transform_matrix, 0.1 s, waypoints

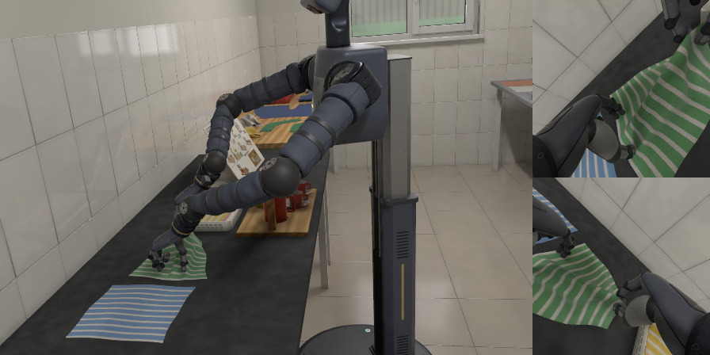R 554 -40 84, 0 0 -100, 99 -16 0, 0, tips 19 44 122, 24 58 126, 10 57 126, -10 43 56, -22 42 51. L 612 137 30, 0 -1 -100, -90 43 -1, 58, tips 15 -10 125, 24 -83 125, 6 -83 125, -10 -40 66, -21 -39 59. Base. Camera 469 1496 706, -11 -95 -31, -99 14 -8
right matrix: 0.164 0.986 0.002 0.554 0.986 -0.164 0.000 -0.040 0.000 0.002 -1.000 0.084; gripper: 0.000; thumb: 0.019 0.044 0.122; index: 0.024 0.058 0.126; middle: 0.010 0.057 0.126; ring: -0.010 0.043 0.056; little: -0.022 0.042 0.051
left matrix: -0.434 -0.901 0.005 0.612 -0.901 0.434 -0.006 0.137 0.003 -0.007 -1.000 0.030; gripper: 0.058; thumb: 0.015 -0.010 0.125; index: 0.024 -0.083 0.125; middle: 0.006 -0.083 0.125; ring: -0.010 -0.040 0.066; little: -0.021 -0.039 0.059
base: 0.000 0.000 0.000

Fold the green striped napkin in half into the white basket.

right matrix: 0.158 0.987 0.000 0.555 0.987 -0.158 -0.002 -0.035 -0.002 0.001 -1.000 0.103; thumb: 0.019 0.068 0.110; index: 0.021 0.041 0.119; middle: 0.006 0.041 0.117; little: -0.021 0.041 0.051
left matrix: -0.427 -0.904 0.004 0.612 -0.904 0.427 -0.005 0.137 0.003 -0.006 -1.000 0.031
